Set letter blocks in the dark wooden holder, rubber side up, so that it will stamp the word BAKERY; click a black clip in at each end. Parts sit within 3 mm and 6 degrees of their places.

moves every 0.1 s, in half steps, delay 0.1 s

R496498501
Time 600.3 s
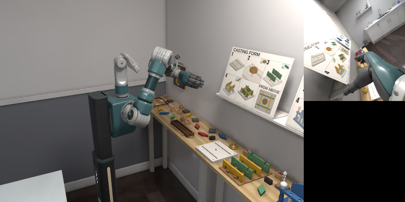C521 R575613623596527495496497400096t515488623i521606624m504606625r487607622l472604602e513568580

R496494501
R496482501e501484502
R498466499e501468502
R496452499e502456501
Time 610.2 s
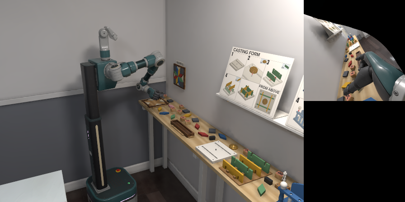C521 R520677731594534493493499400072t515488623i516605624m506543575r490541567l479539560e508599728

R461528498507512527500e514518479
R455532498508514531500e517520474
R449534499511516536500e519522468
R441532503514518541500e517524465
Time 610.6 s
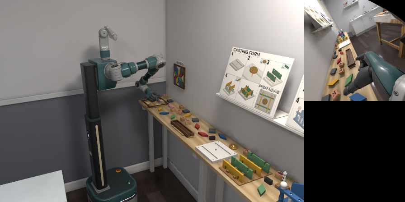C521 R511684731584553487484502401072t515488623i516605624m506543575r490541567l479539560e511602724

R432530507515520543500e518528463
R427526512519520546500e520524458
R421522516520520551500e518530455
R416512521523522554500e518532449
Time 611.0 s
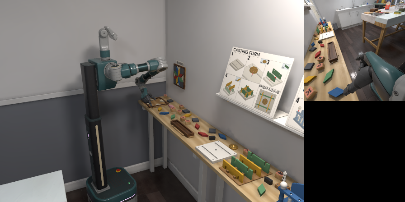C521 R496691732561578485468506405072t515488623i516605624m506543575r490541567l479539560e514607717

R412504526526526559500e518536441
R412496528528534565500
R419490524527542571500
R437488520525552571500e512538400
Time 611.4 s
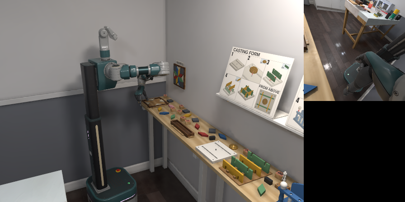C521 R477693738519598493446504416072t515488623i516605624m506543575r490541567l479539560e518614705

R459488520523560568500e505534394
R481488526524566566500e499530388
R503484536527572561500e490532388
R521480545529576553500e482542390
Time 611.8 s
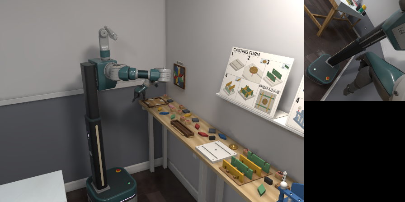C521 R468690744473596512418483446072t515488623i516605624m506543575r490541567l479539560e519621684

R526480542523566539500e476556405
R517486531515546523500e474564435
R506492522505528512500e476566458
R505494514502522507500e474564466
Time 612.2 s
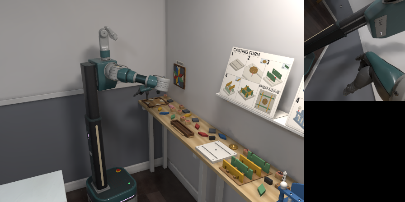C521 R472686753462584538408468479072t515488623i516605624m506543575r490541567l479539560e515631666

R513496507500524506500e470562465
R518496501498526506500e466556458
R524500496497528505500e463554459
R525500498503530505500e460550456
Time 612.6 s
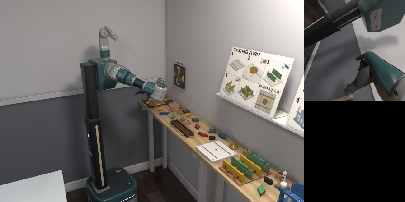C521 R475685754465583544407463495072t515488623i516605624m506543575r490541567l479539560e509644659

R523496514524530502500e458544456
R519486538552530497500e455542457
R521478555571530488500e456536462
R524474558574532478500e461530467
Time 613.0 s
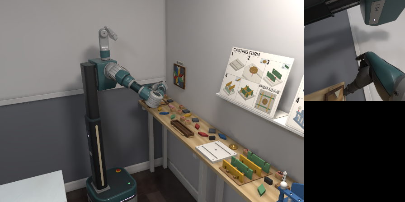C521 R481683760476569569408462506072t515488623i516605624m506543575r490541567l479539560e501653650

R534470552569536473500e463524469
R546464543563544471500e463522469
R564454533556554476500e461522469
R574442524543564495500e460524473
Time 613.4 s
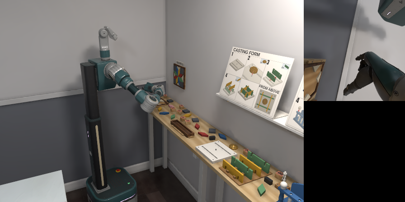C521 R491675771510531595405474518071t515488623i516605624m506543575r490541567l479539560e493659644

R582432511531568525500e460526479
R583428499524566556500e460526485
R582436487521560578500e461528490
R577450475520552590500e461530492
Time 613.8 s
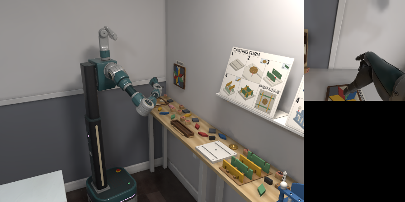C521 R511661772548521585431449552072t515488623i516605624m506543575r490541567l479539560e486663640

R565470465518546596500e461530492
R552488460518542596500e460530494
R538504458514536595500e460528494
R524514457511532590500e462524494
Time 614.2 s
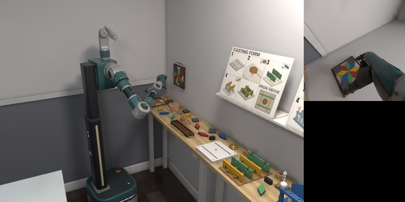C521 R525658763551547572497417556072t515488623i516605624m506543575r490541567l479539560e479668638

R509524459508526587500e463520492
R496530460507522583500e463518490
R484534460505520576500e465514491
R475536460501518568500e468508487
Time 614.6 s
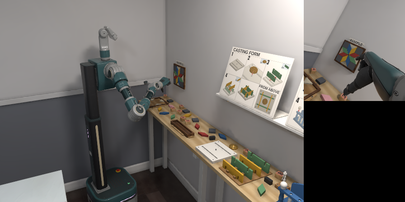C521 R525664754527568568555431548072t515488623i516605624m506543575r490541567l479539560e471672636

R471534459498514562500e471504486
R470532457494512554500e474498483
R471534455490510547500e476492481
R471532453485508540500e479488478
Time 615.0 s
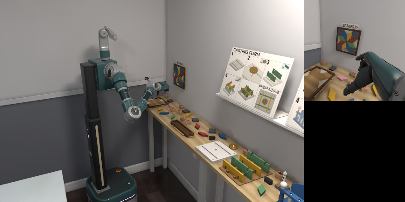C521 R519672745503576564583462541072t515488623i516605624m506543575r490541567l479539560e465674634

R474530452483506533500e481486476
R475526452481504526500e483484477
R479522455482504520500e485482477
R484518460484502514500e489482480
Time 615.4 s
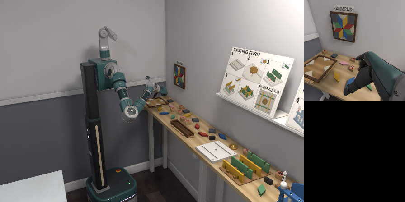C521 R513678734488582555590486541072t515488623i516605624m506543575r490541567l479539560e460672630

R486514467485502510500e492484483
R486510474487500509500e493486486
R489506480490500508500e495490488
R491504487
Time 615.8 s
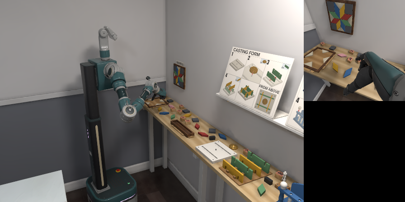C521 R510681727481586548591498541072t515488623i516605624m506543575r490541567l479539560e458669626

R495502495497500503500
R496500499
hold
hold
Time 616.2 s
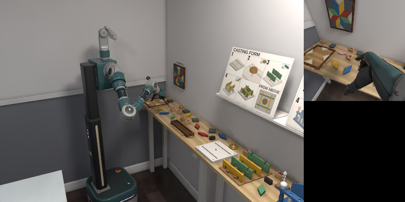C521 R509681725479586546591500541072t515488623i516605624m506543575r490541567l479539560e458668625

hold
hold
hold
R499500502
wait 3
R500502515t500504501i500497501
R502504530500504500500t500509501i500491501
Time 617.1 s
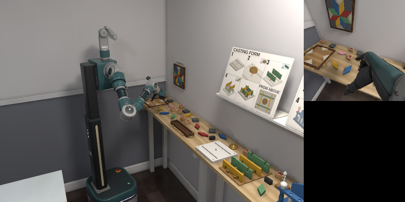C521 R510682725479586546591500541072t515488623i516605624m506543575r490541567l479539560e458668625

R505510553502506501500t500511501i500489501
R507514574504508501500t500513500i500488500
R511518598506510502500t500512500i500487500
R515522616506514502500t500513500i500487500e536572615
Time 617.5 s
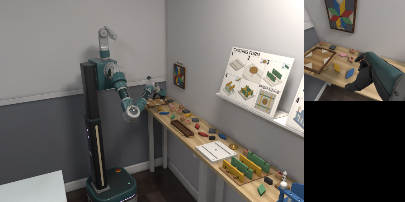C521 R511684735481586548593500537054t515499624i516594625m506543575r490541567l479539560e464673633

R515524624506514502500t500506500i500494500m500500499r500500499e526572629
R513524623506514502500t501518499i501484499m500500497r500500498l500500498
R513524621506514502500t500504500i500497500m500500499r500500499l501500500
R513524621506514502500t500510499i500489499l501500500
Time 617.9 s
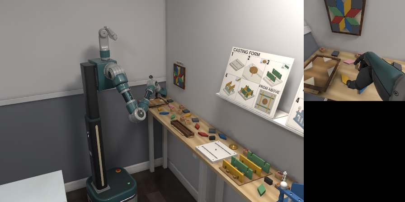C521 R515688760484584552596500529035t515512624i516581625m506543574r490540566l478539559e471687659

R513524621506514500500t499496500i499505500m500500502r500500501
R513524621506514500500m500500501
R513524623506514502500
R513524623508514502500e521486594
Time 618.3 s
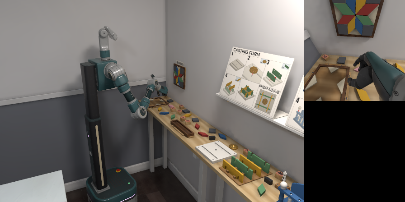C521 R518693786489582557598500520029t515516624i515577625m506543574r490540566l479539559e471692685

R512524625508514500500e552464576
R517526622506514500500e566450571
R518526621506514500500e545452588
R516526620508514500500e510462602
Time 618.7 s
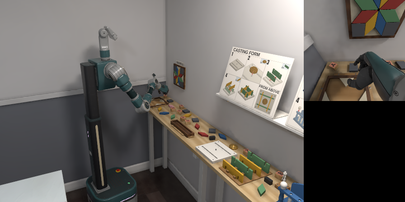C521 R521698813494579561599500511032t515515624i515580625m506543574r490540566l479539559e479686703

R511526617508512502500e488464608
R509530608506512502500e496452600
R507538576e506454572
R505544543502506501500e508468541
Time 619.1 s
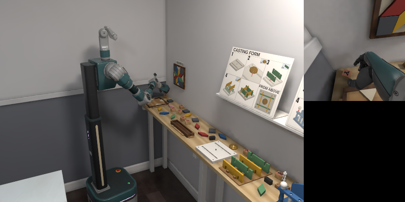C521 R524703837499577564600500502032t515515624i515580625m506543574r490540566l479539559e480677724

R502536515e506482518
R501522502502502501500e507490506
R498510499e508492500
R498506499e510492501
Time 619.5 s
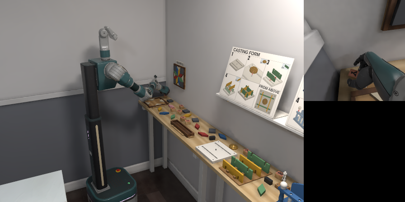C521 R526710843501576565600499499032t515515624i515580625m506543574r490540566l479539559e482672730

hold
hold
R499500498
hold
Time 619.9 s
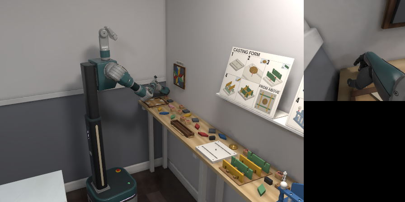C521 R526711843501576565600500499032t515515624i515580625m506543574r490540566l479539559e483672730

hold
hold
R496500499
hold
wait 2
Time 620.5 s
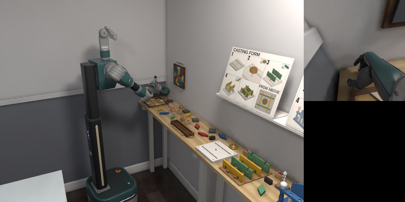C521 R526711843501576565600500499032t515515624i515580625m506543574r490540566l479539559e483672729

R498484499e513488499
R498470499e524480496
R498462499e521480497
R496468499e513488499
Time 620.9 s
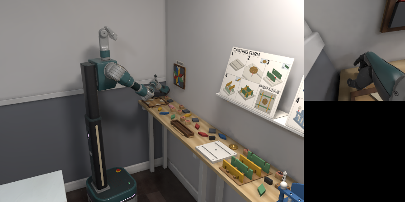C521 R526707843501576565600500499032t515515624i515580625m506543574r490540566l479539559e486670729

R496480499
hold
hold
hold
Re491504504
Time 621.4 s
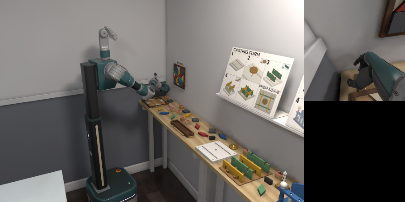C521 R526704843501576565600500499032t515515624i515580625m506543574r490540566l479539559e487669728

Re478516506
R498500499e464524509
Re460526512
R498500499e457524513
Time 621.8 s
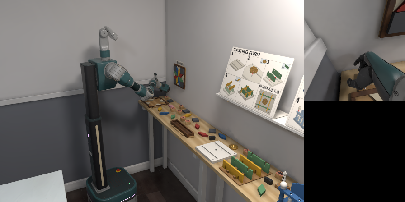C521 R526704843501576565600500499032t515515624i515580625m506543574r490540566l479539559e484672729

R499502498e462520513
hold
hold
hold
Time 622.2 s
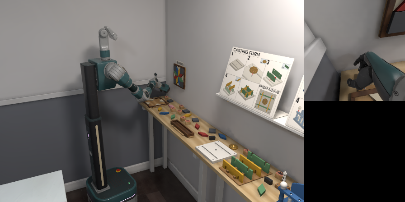C521 R526704843500576565600500499032t515515624i515580625m506543574r490540566l479539559e476676731

R493500488e507504487
R490502475e520506470
R497508456e536506451
R510512447e535506445
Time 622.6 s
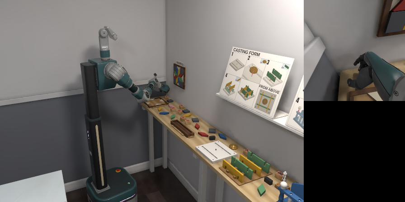C521 R525705840501576565600500499032t515515624i515580625m506543574r490540566l479539559e478677728

R521522458500502500500e523506461
R522526479e511502482
R514522493500500500500e503500497
R504512499
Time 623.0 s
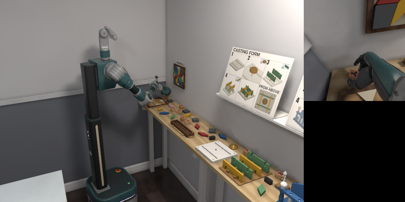C521 R529709832501576565600500498032t515515624i515580625m506543574r490540566l479539559e483678720

R500508500
hold
R498500499
hold
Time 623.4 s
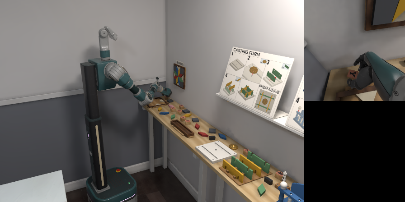C521 R530711832501576565600500498032t515515624i515580625m506543574r490540566l479539559e483678720

hold
R498508501t500504500i500498500
R499520504t500506500i500496500
R497526503
R497526503500498500500t500504500i500496500
R496518501t500503500i500496500
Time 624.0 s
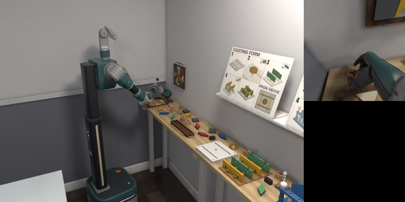C521 R530714832501576565600500498025t515519624i515576625m506543574r490540566l479539559e482679720

R498510501t500503500
R498504499t500503500i500497500
Rt500503500i500497500
Rt500503500i500497500
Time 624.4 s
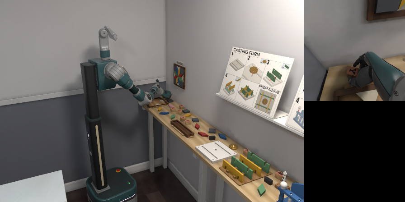C521 R530717833501576565600500499020t515523624i515573625m506543574r490540566l479539559e481679721

R496496499t500503500i500497500
R496486499t500503500i500497500
R497474497t500503500i500497500
R499454487500492500500t501500500i500501500
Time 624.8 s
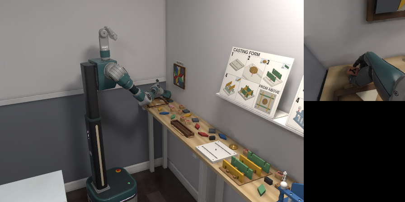C521 R530716832501576565600500499016t515525624i515570625m506543574r490540566l479539559e481679720

R499444473500480500500t500504499i500496499m500500499r500500499e539490454
R502454445501462498500t501508498i501492498m500500497r500500497l500500498e559484416
R500476421499446498500t501511498i501490498
R502488407498438499500m500500497r500500497l501500497
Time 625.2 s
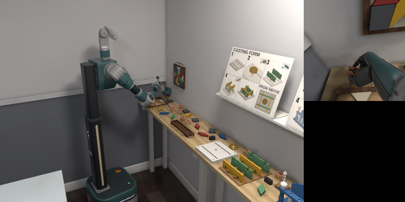C521 R529707827492576565599500513015t515526624i515569625m506543573r490540565l479539559e488677711

R500492407500436500500i501490498m500500497r500500497l501501497
R501494411500438500500m500500497e552448404
R502496414500442500500m500500497r500500497l500500498e528466427
R500496415500440500500m500500497r500500497l500500498e515476444
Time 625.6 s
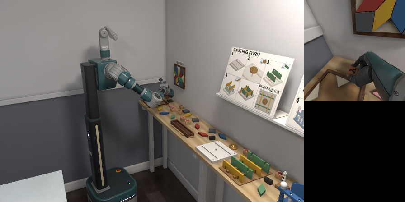C521 R529706807465576555585500553014t515527624i515569625m506543569r490540561l479540555e501669688

R501496411500438500500e513478460
R501494411500436500500m500500497r500501497l500501498e509482473
R499494411500436500500
R496498412500436500500
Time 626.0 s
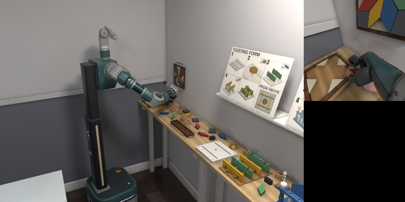C521 R528706789445576535555500584014t515527624i515569625m506543566r490540558l479540553e504664678

R495504416500438500500t500510497m500501498r500501499l500501499
R496528437500452500500
R496552462498470501500
R494556482498484501500m500501499r499501499l500501499
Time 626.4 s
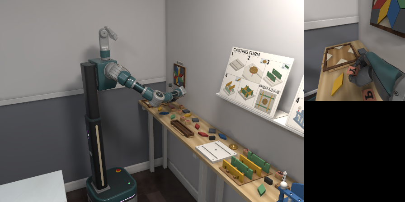C521 R528707771436576512517499599014t515527624i515569625m506544563r490542557l478541551e505662679

R496540493
R496524499
R498514499
R498508499
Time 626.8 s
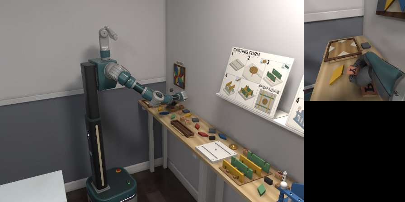C521 R528716769435575507510500599015t515527624i515569625m506545562r490542556l478542551e504665683

R498504499
hold
hold
R498498501
hold
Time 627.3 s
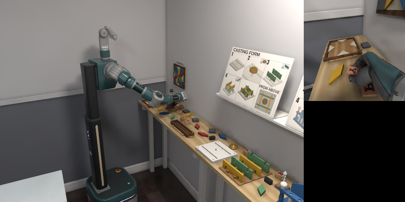C521 R528717769435575507510499599014t516527624i516569625m506545562r490542556l478542551e504665684

R498500499
hold
R496498501
hold
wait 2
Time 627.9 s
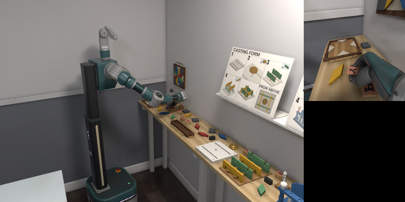C521 R528717769435575507510500599015t515527624i515569625m506545562r490542556l478542551e504665683

R498502499t501508498i501492498r500501500
R499506498499500502500t500503500i500497500
Rt500499500i500501500r500499500
R496502499501500498500i500501500r500499500
Rt499498500i500501500
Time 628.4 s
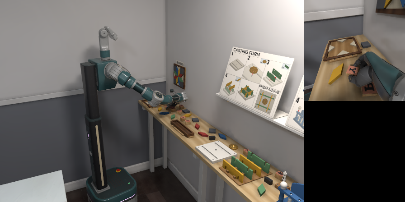C521 R528717768434575507510500599016t515526624i515570625m506545562r490542556l478542551e504665684

R498494499t500498500i500502500
R498482501t500493500i500505500m500500501r500500501l500500501
R498466501t500489500i500510500m500499505r500500503l500498504
R496440499500504500500t500490500i500508500m500498507r500499503l501497504
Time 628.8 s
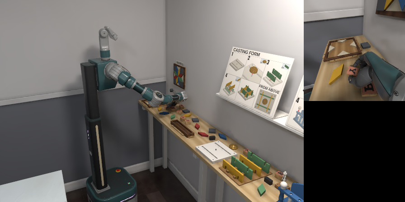C521 R528715769435575507510499599022t515522624i515574625m506545563r490542557l478542551e504665683

R496422499500510500500t500493500m500498507r500499507l501499503
R497436495500532500500m500500506r500499505l501498503
R496464493500554500500m500500505l501498503
R494488490502566501500r500500502l501499503e474496402
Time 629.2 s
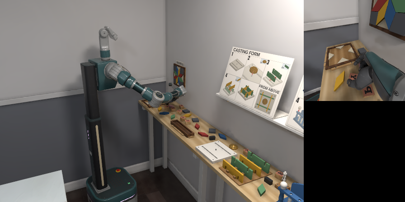C521 R528703768437576516525500597033t515513624i515580625m506543571r490541563l478539556e504662674

R494496492502566501500r500500502
R491502494502564501500r500500502
R491502496502562501500l500500501
R488502497502560501500l500500501
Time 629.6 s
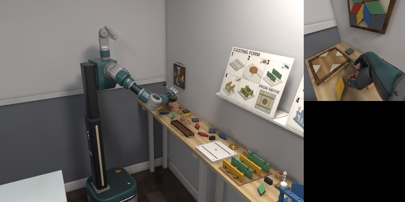C521 R528703767451576543566500575034t515513624i515581625m506543574r490540565l479539558e499660656

R488502499502556501500e466524472
R488502499504556501500l500501501e442566491
R490504497502562501500e423592509
R493506496500568500500
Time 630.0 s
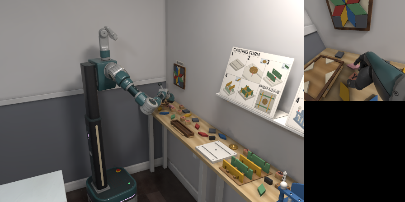C521 R527703768472575560591500542034t515513624i515581625m506543574r490540566l479539559e492665650

R495506497500568500500
R495514497500560500500
R497530497500546500500
R497538497500532500500
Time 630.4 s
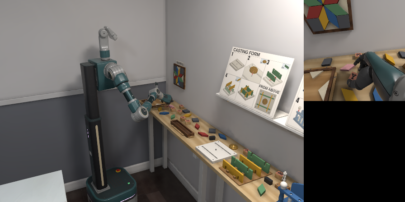C521 R527705767500575566600499500034t515513624i515581625m506543574r490540566l478539560e475684657

R498532499e477518515
R498520499e495504505
Re500498500
R496504501
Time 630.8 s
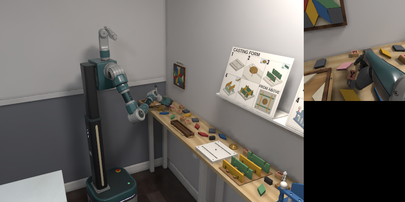C521 R527711767507575566599500490034t515513624i515581625m506543574r490540566l478539560e469689661

hold
R498502501
hold
hold
